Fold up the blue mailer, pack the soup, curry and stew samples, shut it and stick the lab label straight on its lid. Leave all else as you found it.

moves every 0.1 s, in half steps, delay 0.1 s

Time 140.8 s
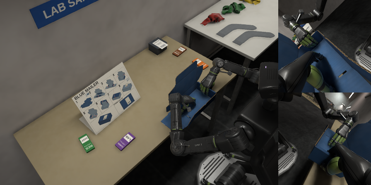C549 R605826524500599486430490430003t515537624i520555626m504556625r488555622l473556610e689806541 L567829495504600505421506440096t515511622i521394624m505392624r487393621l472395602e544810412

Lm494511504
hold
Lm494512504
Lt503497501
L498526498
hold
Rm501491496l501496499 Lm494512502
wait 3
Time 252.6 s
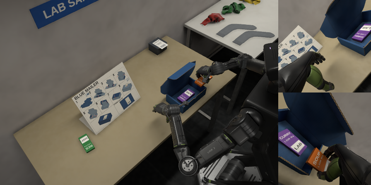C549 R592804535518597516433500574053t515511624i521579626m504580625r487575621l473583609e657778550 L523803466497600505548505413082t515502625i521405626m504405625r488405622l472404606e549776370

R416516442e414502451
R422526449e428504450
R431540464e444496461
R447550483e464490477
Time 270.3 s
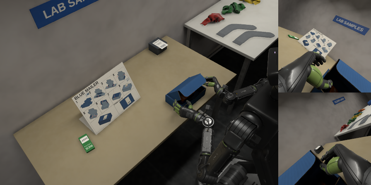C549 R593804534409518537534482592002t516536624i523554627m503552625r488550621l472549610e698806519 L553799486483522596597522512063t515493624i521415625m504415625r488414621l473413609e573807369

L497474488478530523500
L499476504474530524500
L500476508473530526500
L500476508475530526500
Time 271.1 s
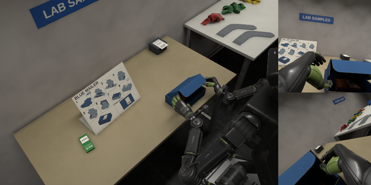C549 R593804534409518537534482592001t516537624i523554627m505551624r488550621l472549610e698806519 L554789483512558580573550454063t515493624i521415625m504415625r488414621l473413609e546772360

L502478510475528526500
L504478509473528526500
L504476509473530526500
L503476512474528524500
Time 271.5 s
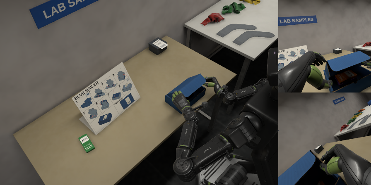C549 R593804534409518537534482592001t516537624i523554627m505551624r488550621l472549610e698806519 L554785485514576564550550430063t515493624i521415625m504415625r488414621l473413609e540760363

L509478523471516518500
L518480537468502513500e465490585
L527484551465490508500
L532484563464478504500
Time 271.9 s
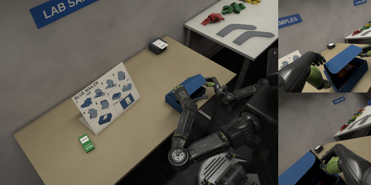C549 R593804534409518537534482592001t516537624i523554627m505551624r488550621l472549610e698806519 L556782491509589544538538416063t515493624i521415625m504415625r488414621l473413609e533757382

Rm500500501 L533484567464470502500
L531486569464468502500
L528498572469470500500
L522516573476474501500
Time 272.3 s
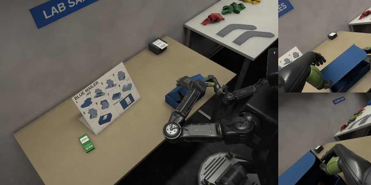C549 R593804534409518537534482592002t516536624i523554627m505551625r488550621l472549610e698806518 L563780505501598519556515418063t515493624i521415625m504415625r488414621l473413609e533755418

L519528559484478501500
L516534537494484501500e524506556
L513530514500492502500
L511518496t501499500
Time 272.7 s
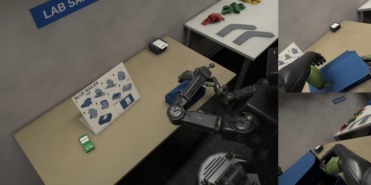C549 R593804534409518537533482593002t517536624i523554627m505551625r488550621l472549610e698806518 L566786515499600508567507426063t514493624i521415625m504415625r488414621l473413609e538755431

L508510490502500502500
hold
hold
hold
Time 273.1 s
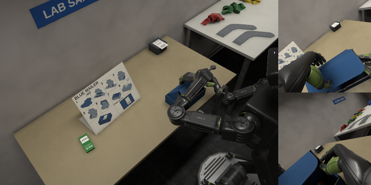C549 R593804534409519537533482592002t517536624i523554627m505551625r488550621l472549610e698806518 L568789515498600510567508426062t515492624i521415625m504415625r488414621l473413609e539757432

hold
hold
L500500500
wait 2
Rt500508498i497489496m500500499 L500500498i500505500m500504500r500504500l499503500
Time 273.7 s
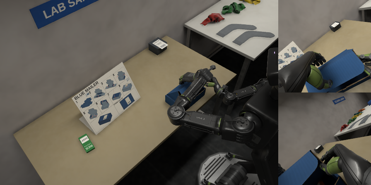C549 R593804534409518537533482592002t517536624i523554627m505551625r488550621l472549610e698806518 L568789515498600510567508426063t515492624i521415625m504415625r488414621l473413609e539757432

Rt500504499i499495499 L499500496i500506500m500505500r500505500l499505500
Rt500499500i501501500m500501500r500501500l500501500 L499498494i500506500m500505500r500505500
Rt500497500i501503500m500503501r500503500l500503500 L499498494t500498500i500500501m500500499r500506500l500505500
R503498497500498498500t500495500i500505500m500505501r500505500l500505500 L499498494t500493500i500501500m500500499
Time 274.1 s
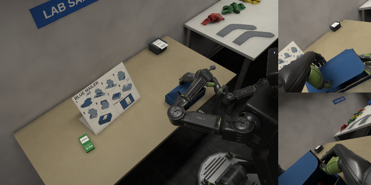C549 R593804534409519537533482593004t517535625i523555627m505552625r488551621l472549609e698806519 L567789515498600510567508427057t515492624i521421625m504420626r488419621l472418609e539757431

R509494496502496498500t499486499i501516498m500514500r500513500l499522501 L499498494t500492500i500502500
R529482492503486495500t499486499i499517498m500518500r500517500l499520500 L499500494t500492499i500504499m500502500r500503500l500503500
R546470494504476489500t499491500i498512499r500513500l500514500e569448543 L499500494502500502500t499493500i500504500m500503501r500504500l500504500
R542452515502472479500r500510500l501508499e570420561 L503506493505500503500i500505500m500504501r500501500l500504500
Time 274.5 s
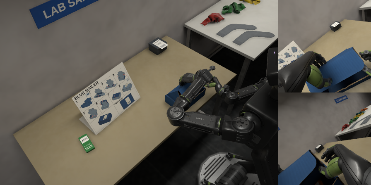C549 R596803533408521532528480594028t516524624i523569625m505565625r488563621l471567610e703804520 L567789514498600510567508426051t516486624i521421625m504420625r488423621l472421609e538757430

R526438537498472472500i499500500e560402569 L506514490505500505500t499495500i499505500m500504500r500501500l500503500
R514428548495470466500e550386569 L506518490506500507500t500494499i499506499m500504499r500502500l500503500
R509426553494472462500t499501500e542378561 L504522491508500507500t501494499m500504499r500501500l500503500
R508428556494474462500 L504524491510500508500t501496500i500503500
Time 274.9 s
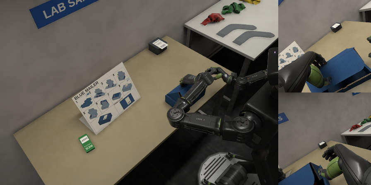C549 R603789541410543508499479598037t516521625i521573625m505572625r488573621l472575609e718776538 L568792513494599514567515427042t515482624i521426625m504424625r488425621l472426609e538760428

R507430552494474464500 L504526491510498510500t500499500i500500501m500501501
R506446548499474467500 L503526493510498510500
R508464545508474472500 L503528495510500510500t499500500
R510490537517474476500 L503526495512500510500m499500500
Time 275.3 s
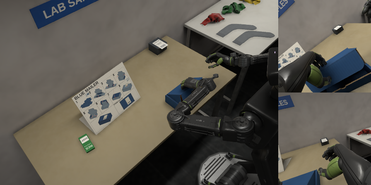C549 R605777552424565491475484596036t515521624i521573625m505572625r488573621l472575609e723758542 L568797512486597522566526429043t516483624i521426626m504425625r488425621l473428609e539764427

R511512530526472480500 L503526495512500510500
R512526528533472481500 L503524495510498510500t501500500
R512528528535472482500 L503522493508498509500
R510528528533474483500 L503520493508500507500i500499500m501500500e503510497
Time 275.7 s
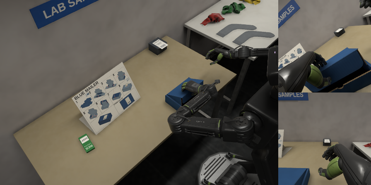C549 R608780559436576490455473585036t515521624i521573625m505572625r488573621l472575609e726755541 L569801512480593529564535432044t515484624i521426626m503425625r488425621l473428609e539768426

R510528527533474483500 L505520493t500499500
R509528525533472483500 L505518493502500502500
R511526524533472483500 L505520493502500502500
R511522522528478486500 L505518493
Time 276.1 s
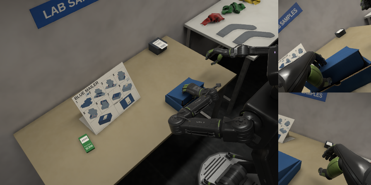C549 R611788566449586499432461562036t515521624i521573625m505572625r488573621l472575609e728753541 L570805511476591533563540433048t515486625i521425626m504423625r488425621l473428609e540771425

R507516515520484489500 L503514495
R504506507513490493500
hold
L500502498
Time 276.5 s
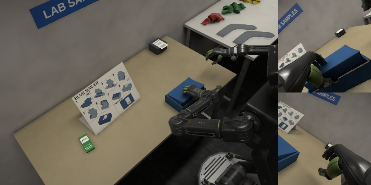C549 R613791570455589506423458549036t515521624i521573625m505572625r488573621l472575609e727752541 L570807510476591534562541434048t515487625i521425626m504423625r488425621l473428609e540771425

R499498496
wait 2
R499498496
R497500495
hold
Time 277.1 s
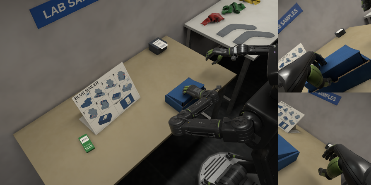C549 R613791570455589506423458549036t515521624i521573625m505572625r488573621l472575609e727752541 L570807510476591534562541434048t515487625i521425626m504422625r488425621l473428609e540771425

hold
hold
L501502496497500497500t500498500r500499500l500499500
L503502493492500491500t500502500i500494500m500496500r500494501l500493501
L506500490487502488500t500508500i500487500m500490500r500486500l500486500
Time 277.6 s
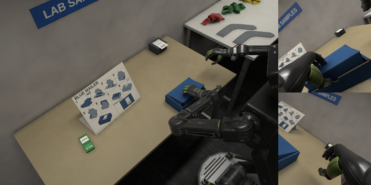C549 R612791570455589506423458549036t515521624i521573625m505572625r488573621l472575609e727752541 L571807509478593531564538433051t515487625i521423626m504420626r488423622l472425610e540771425

L508500488484502485500t500511500i500485500m500488500r500485500l500481498
L507500486484500485500m500490500
L507500486484500485500m500493500r500495500e494488501
L509504484487502486500e496490499
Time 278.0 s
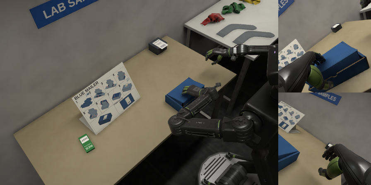C549 R612791570455589506423458549036t515521624i521573625m505572625r488573621l472575609e727752541 L573808507487597522566525429075t515497625i521408626m504407625r488409622l472407608e540770425

L510506481488502490500
L514506481490500490500i500501500m499503500
L515508483492500491500m499505500
L510510488492500493500m500506500
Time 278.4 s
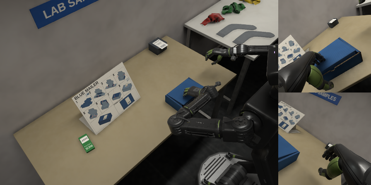C549 R612791570455589506423458549036t515521624i521573625m505572625r488573621l472575609e727752541 L576809503495599513567513427078t515498625i521408626m504403625r488408622l472406608e539769424

L507512492495500495500m500507500
L503514495497500495500m500507500
L503516495497500497500
L501512496497500497500m500505500
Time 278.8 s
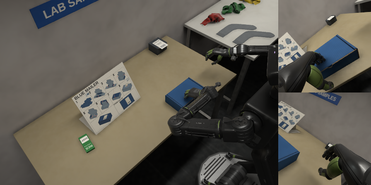C549 R612791570455589506423458549036t515521624i521573625m505572625r488573621l472575609e727752541 L577812502498599510567509426075t515498625i521408626m504408625r488408622l472406608e540771424

L501510496
Lm501504501
hold
Lm501504502
hold
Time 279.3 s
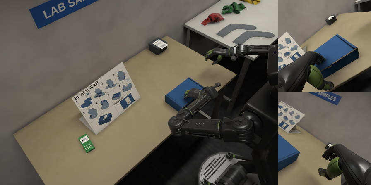C549 R612791570455589506423458549036t515521624i521573625m505572625r488573621l472575609e727752541 L576812502498599510567509426075t515498625i521408626m504408624r488408622l472406608e540771424

hold
Rt500496501i499505502m500496498r499499500 Lm500504502
Rt500486501i498516502m500483487r500488495l501494499
Rt500475500i496526500m501474469r501471476l504478490
Rt500473498i495526497m501477461r502469456l507464469
Rt500480497m502489468r501483458l505474458
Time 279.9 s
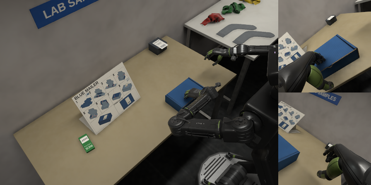C549 R612791570455589506423458549049t515508626i519590627m505554610r489557613l474565607e727752541 L576812502498599510567509426075t515498625i521408626m504408625r488408622l472406608e540771424

Rm501498481r500498474l501489465
Rr500501488l500499481 Lm501504502
Rm500500496r501500495
Rr501499497l501500498
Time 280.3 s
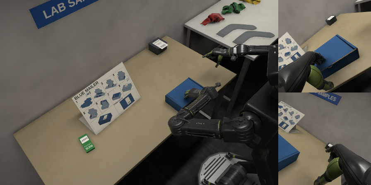C549 R612791570455589506423458549070t515488623i515604624m506544576r489541569l478539562e727752541 L576812502498599510567509426075t515498625i521408626m504408625r488408622l472406608e540771424

Rm500500499l501501499
Rr500500499 L501498496
L501480496497500497500
L495456495500502498500m500504500e490472500
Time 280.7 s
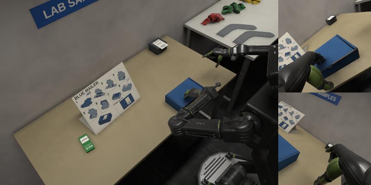C549 R612791570455589506423458549071t515488623i515604624m506543574r490540566l479539560e727752541 L577811502498600509567508426074t515498625i521408626m504410627r488408622l472406608e540770424

L486434493502504502500m500498499
L467446479500506502500m500497499
L444474461498510500500m500497499
L428492450498514500500
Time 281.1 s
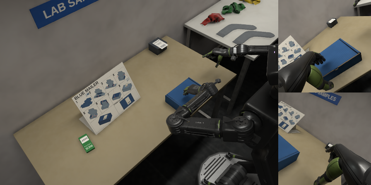C549 R612791570455589506423458549071t515488623i515604624m506543574r490540566l479539560e727752541 L573801500498600510565509424074t515498625i521408626m504410626r488408622l472406608e536764421

L423500447498516500500
L423502447498516500500e485470393
L423504447498516500500
L421504447498516502500
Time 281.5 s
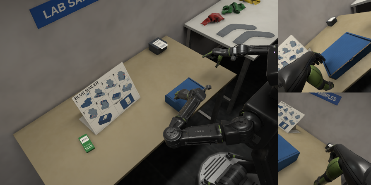C549 R612791569455589506423458549071t515488623i515604624m506543574r490540566l479539560e727752541 L554801488498600508554508416075t515498625i521408626m504409626r488408622l472406608e531757392

L421504445498516500500
L423504445496516501500
L423504447496514501500
L437502456498512500500
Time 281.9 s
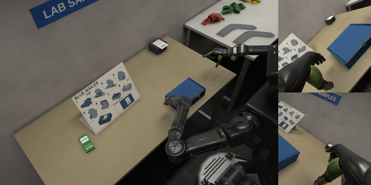C549 R612791569455589506423458549071t515488623i515604624m506543574r490540566l479539560e727752541 L536803476498600506543506410075t515498625i521408626m504409626r488408622l472406608e534753374

L454500469500510502500
L474500483500506502500
hold
L502498498
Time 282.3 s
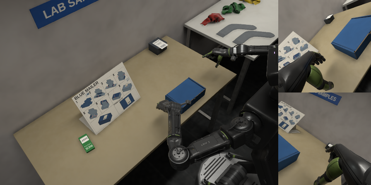C549 R612791569455589506423458549071t515488623i515604624m506543574r490540566l479539560e727752541 L528803471498600506538506408075t515498625i521408626m504409626r488408622l472406608e535751369

hold
L502498498
hold
hold
B503499500
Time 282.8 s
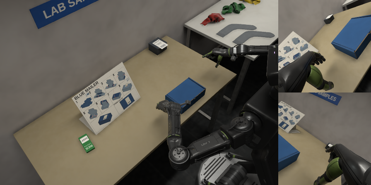C549 R612791569455589506423458549071t515488623i515604624m506543574r490540566l479539560e727752541 L528803471498600505538506408075t515498625i521408626m504409626r488408622l472406608e536751369

B512497500
B524493501
B535490502
B543488502
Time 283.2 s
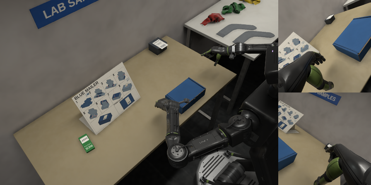C549 R608791577455589506423458548071t515488623i515604624m506543574r490540566l479539560e722752550 L524803478498600506538507408075t515498625i521408626m504409626r488408622l472406608e531751378

B549486501
B551485501
B549486502
B545487502
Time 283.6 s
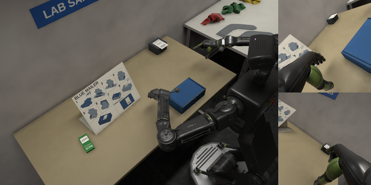C549 R596792599455589505423459548071t515488623i515604624m506543574r490540566l479539560e711752571 L512803500498600505539506408075t515498625i521408626m504409626r488408622l472406608e521751397

B539489501
B530492501
B519495501
B508498500
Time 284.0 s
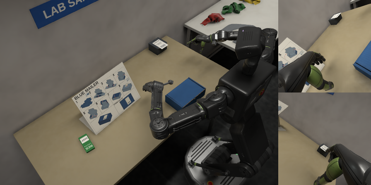C549 R589792612455589505423459548071t515488623i515604624m506543574r490540566l479539560e705752583 L506803512498600505539505408075t515498625i521408626m504409626r488408622l472406608e515751409

hold
hold
hold
hold
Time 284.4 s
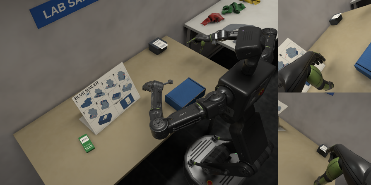C549 R590791610455589506423458548071t515488623i515604624m506543574r490540566l479539560e705752584 L506803511497600506539506408075t515498625i521408626m504409626r488408622l472406608e515751409

hold
hold
hold
hold
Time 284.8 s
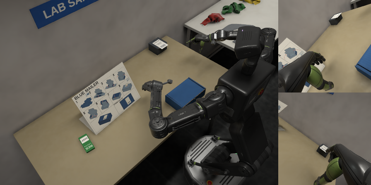C549 R589791611455589505423458548071t515488623i515604624m506543574r490540566l479539560e705752584 L506803512498600505539506408075t515498625i521408626m504409626r488408622l472406608e515751410

hold
hold
hold
hold
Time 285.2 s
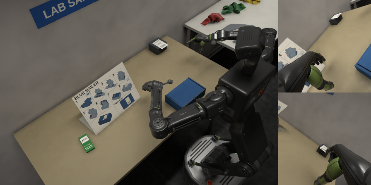C549 R589791611455589506423458548071t515488623i515604624m506543574r490540566l479539560e705752584 L506803512498600505539506408075t515498625i521408626m504409626r488408622l472406608e515751410

hold
hold
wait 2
R485500505507504505500
R464502514512510510500
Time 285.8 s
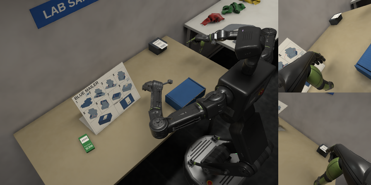C549 R588791612454589508424456548071t515488623i515604624m506543574r490540566l479539560e704753584 L506803512498600505539506408075t515498625i521408626m504409626r488408622l472406608e515751410

R442506523519518514500e451566509
R425506531527524519500e431594503
R419508534529526522500
R417506534531526522500
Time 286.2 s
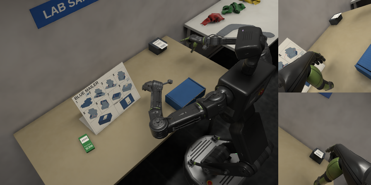C549 R575793618447581527436441550071t515488623i515604624m506543574r490540566l479539560e694765585 L506803512498600505539506408075t515498625i521408626m504409626r488408622l472406608e515751410

R417508534531526522500
R419508534531526522500
R438508526524522517500e410570460
R456506516517514513500
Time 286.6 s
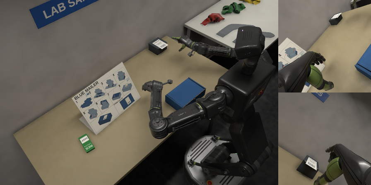C549 R555795628444562555457421544071t515488623i515604624m506543574r490540566l479539560e668790578 L506803512498600505539506408075t515498625i521408626m504409626r488408622l472406608e515751410

R479500507510508506500
R496498501
hold
hold
